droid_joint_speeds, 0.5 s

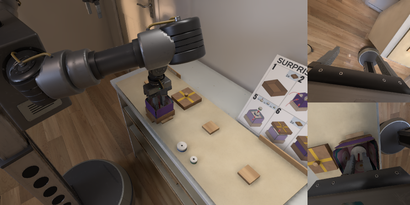R joints 103 39 -122 120 -65 -2 -92, 443 -278 72, 0 0 -100, -98 19 0, 22. L joints 131 35 -135 85 -75 34 131, 564 386 296, 0 0 -100, 0 -100 0, 110. Torso joints 738. Camera 27 -799 693, 44 59 -67, 74 -66 -10

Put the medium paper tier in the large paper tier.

[0.23, 0.09, 0.08, 0.12, -0.14, 0.21, 0.04, 0.80, 0.00, 0.00, 0.00, 0.00, 0.00, 0.00, 0.00, 0.00, 0.000]
